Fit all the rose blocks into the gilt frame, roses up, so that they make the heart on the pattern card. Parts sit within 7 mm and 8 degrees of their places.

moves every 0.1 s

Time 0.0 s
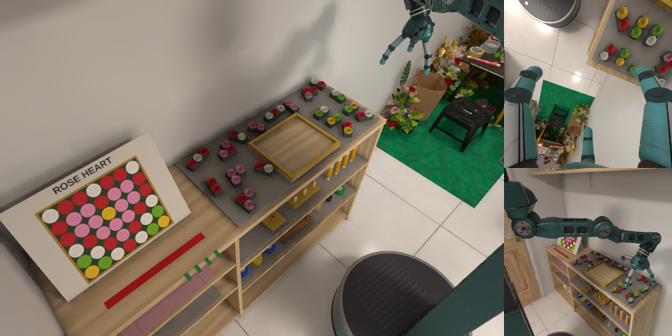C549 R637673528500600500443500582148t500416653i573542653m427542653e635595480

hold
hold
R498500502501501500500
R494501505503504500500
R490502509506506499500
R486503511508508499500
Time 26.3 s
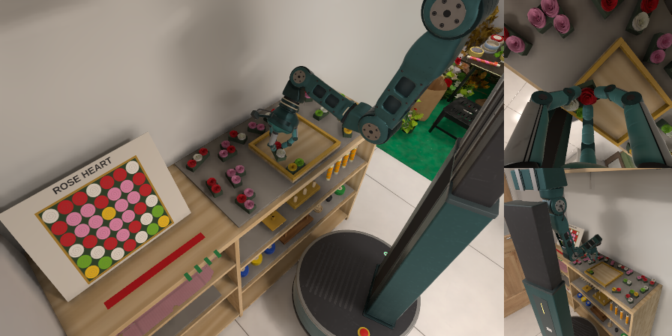C549 R522712462489599506561502579026t500479652i517510652m481511653e585659427

R526504509495541498500
R526505509495541498500
R526506509495541498500i482490490m521487488
R525507509496542498500i482490490m521486487
R523507508497540497500i482490490m521486487
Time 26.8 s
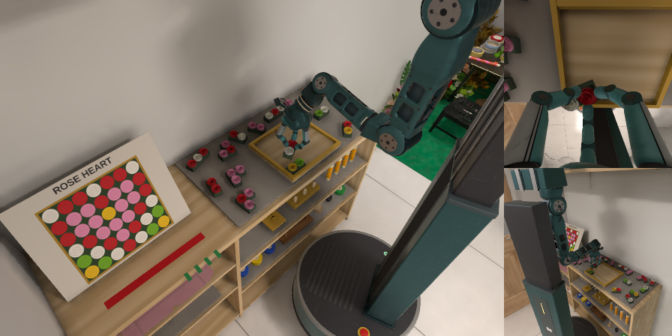C549 R535715466496600502597503523026t500479652i517510652m481511652e595660417

R521507507498535497500i482491490m521486487
R516506506498527498500i482491490m521486487
R511505504499519499500i482491491m521486488
R506502502500510499500t500514494i485492493m518488490
Rt499512495i488494495m515489492
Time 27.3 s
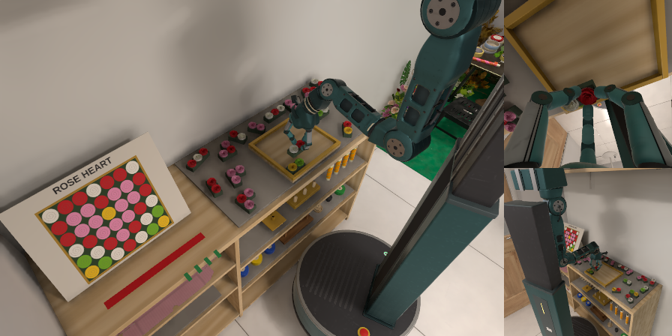C549 R542718469500600500598500479026t500479652i518510652m481511653e599660412

Ri488494495m515489492
R500500500i487494494m515489491
R500500500500500500500i487494494m515489492
Ri487494494m515489492
Ri486494494m515488491
Ri486494494m516488491
Rt499513494i486493493m516488490
R499500501t499513494i486494493m516488490
R499501502500499500500t499513494i486494493m516488490
R498503503t499513494i486494493m516488490
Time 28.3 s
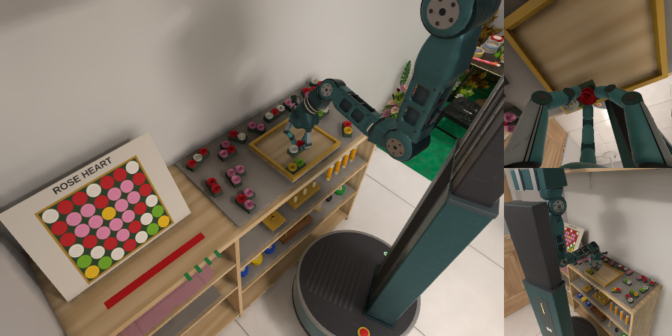C549 R542718469500600500598500479026t500479652i518510652m481511652e599660413

R498505503500499500500i486494494m516488491
R498508503500499500500i486494494m516488491
R499511502i486494494m516488491
R500513500t499513494i486494493m517487490
R501514499t499513494i486494493m517487490
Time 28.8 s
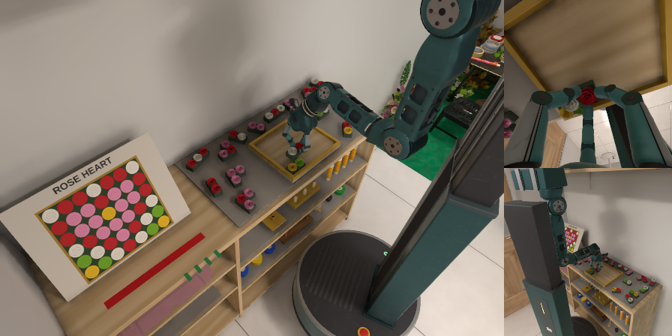C549 R542723470500600500598500480026t500479652i518510652m481511652e598660414

R501513499t499513494i486494494m517487490
R501512498t499513494i486494494m517487490
R501509498t499513494i486494494m517487490
R501507499t499513494i486494494m517487490
Rt499513494i486494494m517487490
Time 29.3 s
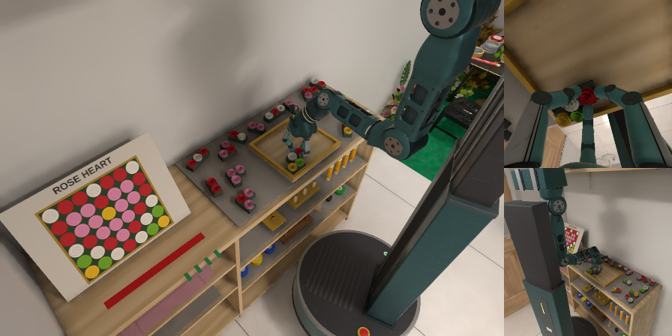C549 R542728470500600500598500480026t500479652i518510652m481511652e598660414

R500501500t499513494i486494494m517487490
Rt499513494i486494494m517487490
Rt499513494i487495494m517487490
Rt499513494i487495494m517487490
Rt500507497i493497497m509493495
R500499500t500499500i499500500m501500500
Ri501500500m499501500
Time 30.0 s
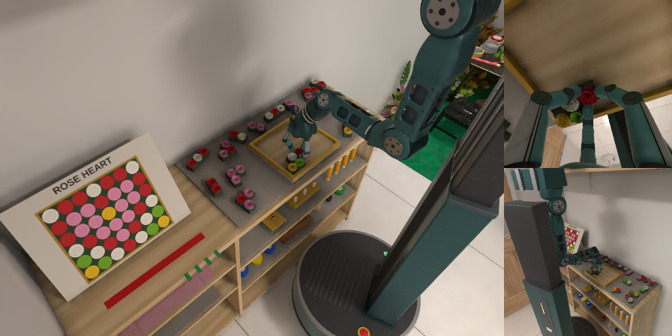C549 R542728470500600500598500480028t500478652i519511653m480511652e598660414

R500499500t500498500i501501500m498501500
Rt500498500i501501500m498501500
Rt500497500i502501500m498501500
R500496500m498501500
R500490500i502501500m499500500
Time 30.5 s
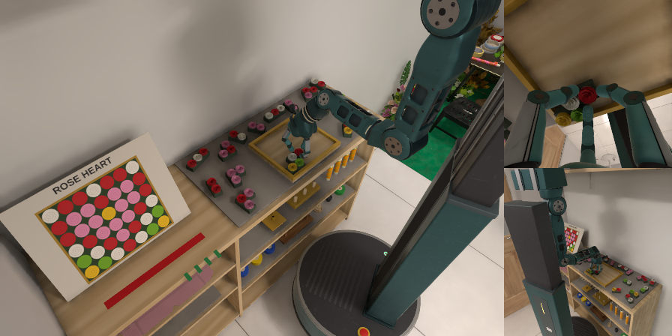C549 R542727470500600500598500480034t500474653i521512653m477513653e598660414

R502485504i502501500
R505483510500502500500
R510484522500504500500
R518488535500505500500
R524492547500505500500
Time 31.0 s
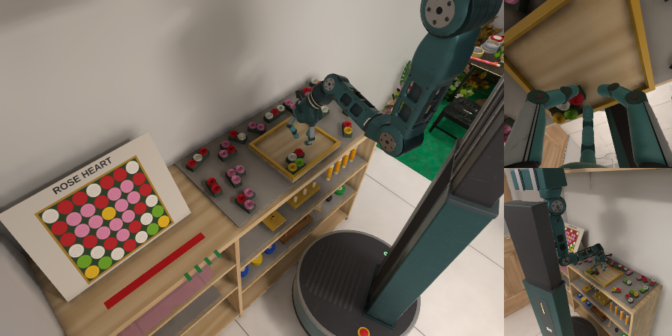C549 R548720481499600500597501475036t500474653i523513653m477513653e596660417

R528495555500505499500
R530498559500505499500
R530500560500504500500
R530501560
R530502560
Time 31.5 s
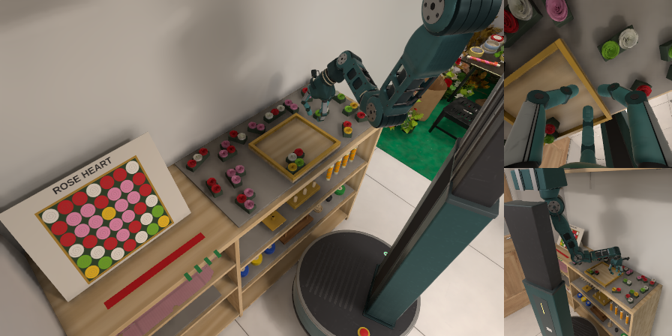C549 R563719512499600499595501469036t500474653i523513653m477513653e592657439

R529504556501499499500
R526504551501498499500
R520503539
R513502526500499500500
R507502512
